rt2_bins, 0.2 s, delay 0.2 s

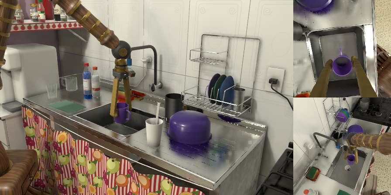R 660 156 195, -2 4 -100, -70 -72 -1, 84. Camera 675 -1177 719, 8 94 -32, 100 -9 1

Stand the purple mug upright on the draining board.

0 128 128 129 128 128 128 119
